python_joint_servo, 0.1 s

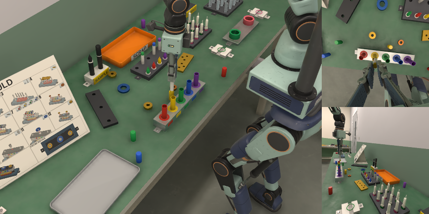R joints -42 19 13 114 -6 47 29, 284 344 188, 1 0 -100, 50 -86 0, 11. Torso joints 373. Base. Camera -387 1126 1051, 48 -52 -70, -73 -68 1
arm.servo_j([-0.735, 0.325, 0.234, 1.994, -0.107, 0.829, 0.501])
arm.gripper.move(0.011)
torso.move(0.373)
base.move(0.000, 0.000, 0.000)

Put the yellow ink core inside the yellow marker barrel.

arm.servo_j([-0.746, 0.336, 0.238, 2.009, -0.106, 0.806, 0.517])
arm.gripper.move(0.000)
